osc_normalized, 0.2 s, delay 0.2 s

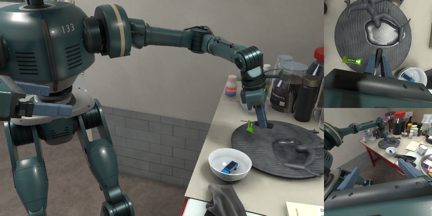R 430 -39 1093, -16 91 -39, 98 19 4, 110. L 431 553 880, 24 23 -94, 68 -73 -1, 17. Camera 1022 -90 1376, -79 39 -48, 45 90 0

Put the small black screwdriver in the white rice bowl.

[0.000, 0.000, 0.000, 0.000, 0.000, 0.000, -1.00, 0.131, -0.264, -0.001, -0.004, -0.009, -0.053, 0.88]
